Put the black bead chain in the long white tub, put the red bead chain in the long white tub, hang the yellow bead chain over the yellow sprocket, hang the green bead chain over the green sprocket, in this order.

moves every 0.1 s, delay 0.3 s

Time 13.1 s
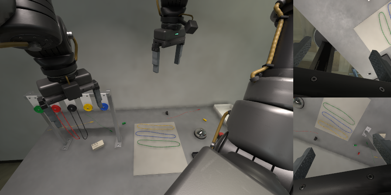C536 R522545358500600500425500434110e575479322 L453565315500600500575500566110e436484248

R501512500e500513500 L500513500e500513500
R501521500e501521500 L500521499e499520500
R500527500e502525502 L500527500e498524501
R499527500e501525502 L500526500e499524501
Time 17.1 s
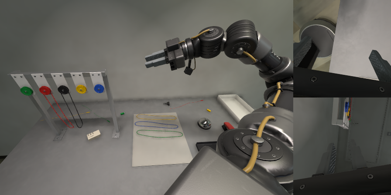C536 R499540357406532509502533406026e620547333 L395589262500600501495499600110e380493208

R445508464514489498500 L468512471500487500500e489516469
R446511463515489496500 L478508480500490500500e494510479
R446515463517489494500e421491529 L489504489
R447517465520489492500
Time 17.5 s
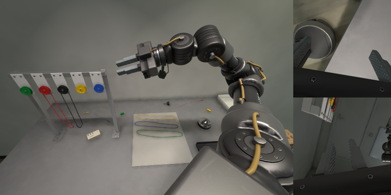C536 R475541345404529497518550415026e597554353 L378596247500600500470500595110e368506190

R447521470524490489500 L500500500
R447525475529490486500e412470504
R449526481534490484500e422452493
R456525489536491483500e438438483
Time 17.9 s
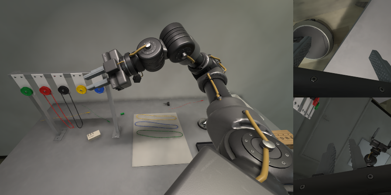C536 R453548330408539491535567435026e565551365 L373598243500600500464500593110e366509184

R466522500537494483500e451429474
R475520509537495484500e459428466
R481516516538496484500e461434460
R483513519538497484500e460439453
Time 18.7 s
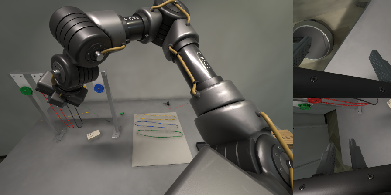C536 R425564329432568528573567514026e516507349 L373597243500600500464500593110e366509184

R492504526537500486500e450490437
R493505524535500487500e452507449
R494504518527500490500
R496503513519500494500
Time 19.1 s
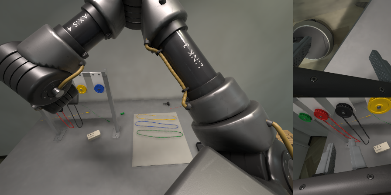C536 R420568339446554565584529546026e498492324 L374597243500600500464500593110e366509185

R499502508510501497500
R501501503
hold
hold
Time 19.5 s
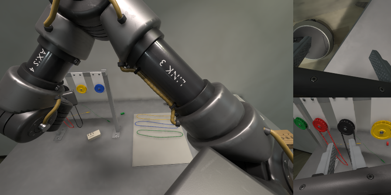C536 R418569345451536579586502552026e483496309 L374597243500600500464500593110e367509184

hold
R496511504
R493521508
R489531513
R486533517
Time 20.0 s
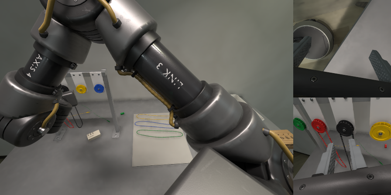C536 R417569346452534581586500551026e481497308 L374597243500600500464500593110e366509184

R485527520
R485517523
R487508523e503516522
R489504519e505513521
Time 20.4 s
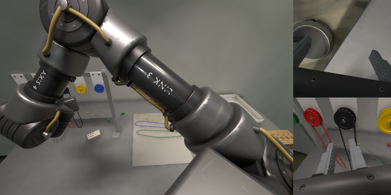C536 R413580351452534581586500551026e476506311 L374597243500600500464500593110e367509184

R494501512
hold
R500499500
hold
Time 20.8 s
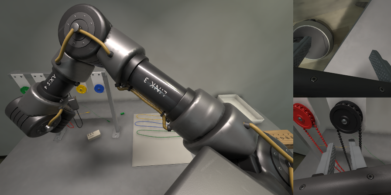C536 R408585359453534581586500551026e475514319 L373597243500600500464500593110e366509184

hold
R500500501500500500474
hold
hold
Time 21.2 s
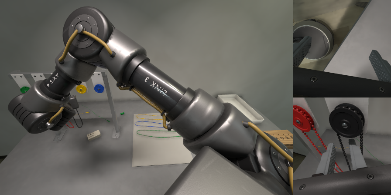C536 R407585361452534581586500551026e476514320 L374597243500600500464500593110e366509185

hold
hold
hold
R501499495
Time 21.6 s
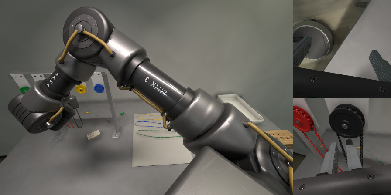C536 R407585361452534581586500551009e476514320 L374597243500600500464500593110e366509184

R501496486
R501488479
R502478478499500499500
R503468484498500499500
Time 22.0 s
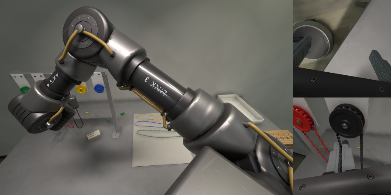C536 R407585360452534581586500551003e476514319 L374597243500600500464500593110e366509184

R504461493498500499500
R506458498497500499500
R509457498497500498500e526468499
R516460496496500497500e529464494
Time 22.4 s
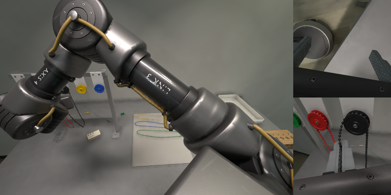C536 R408577353452536580586500551003e477508315 L374597243500600500464500593110e367509185

R526467492495500497500e532461489
R535475490494500497500e536465494
R542482491493500496500
R548487495492500495500
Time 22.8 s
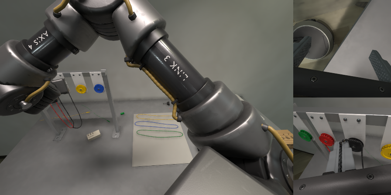C536 R410562351453539579586500551003e487494314 L374597243500600500464500593110e366509184

R551492500492501495500
R553495502492501495500
R553496502492501495500e551486515
R550495501493500495500
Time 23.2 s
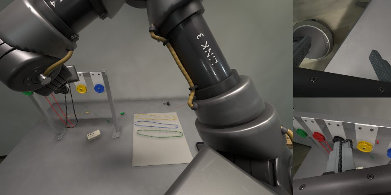C536 R427552348455549575586500551003e503482315 L374597243500600500464500593110e367509185

R545496501493500496500
R538497501494500497500
R531498502495500497500
R524498502496500497500
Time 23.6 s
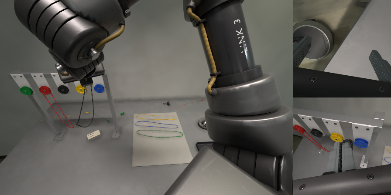C536 R448550348459559569586500551003e523476320 L374597243500600500464500593110e366509184

R518499501
R511499500499501499500
R505500500499501499500
R501500500
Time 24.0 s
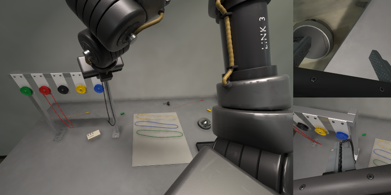C536 R461549348461566565586500551003e538476324 L373597243500600500464500593110e366509184

hold
hold
hold
hold
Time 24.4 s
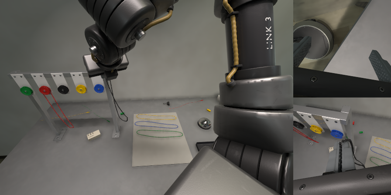C536 R464548348462567564586500551003e541476325 L373597243500600500464500593110e366509184

hold
hold
hold
hold
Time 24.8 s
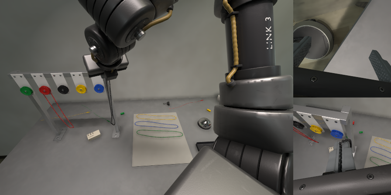C536 R464548348462567564586500551003e541476325 L373597243500600500464500593110e366509184

hold
hold
hold
hold
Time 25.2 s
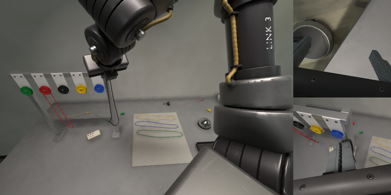C536 R464548348463567564586500551003e541476325 L374597243500600500464500593110e366509184

hold
hold
hold
hold
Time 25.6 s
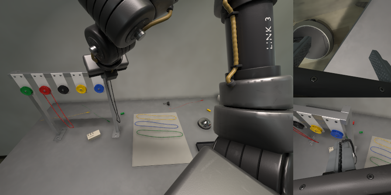C536 R464548348463567564586500551003e541476325 L374597243500600500464500593110e366509184

hold
hold
hold
hold
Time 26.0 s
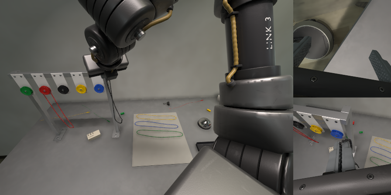C536 R464548348463567564586500551003e541476325 L374597243500600500464500593110e366509184

hold
hold
hold
hold
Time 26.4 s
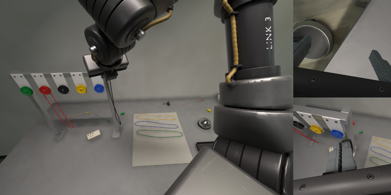C536 R464548348463567564586500551003e541476325 L374597243500600500464500593110e366509184

hold
hold
hold
hold
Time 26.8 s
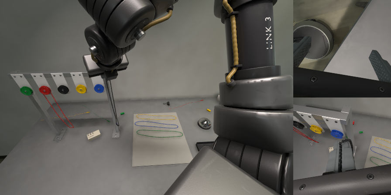C536 R464548348463567564586500551003e541476325 L374597243500600500464500593110e366509184

hold
hold
hold
hold
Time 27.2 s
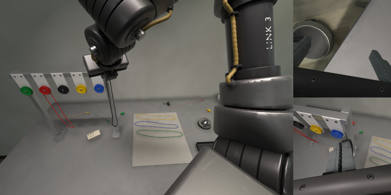C536 R464548348463567564586500551003e541476325 L374597243500600500464500593110e366509184

hold
hold
hold
hold
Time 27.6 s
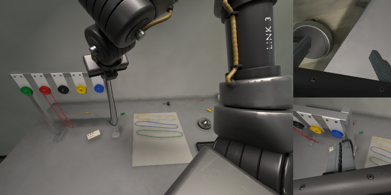C536 R464548348463567564586500551003e541476325 L374597243500600500464500593110e366509184

hold
hold
hold
hold
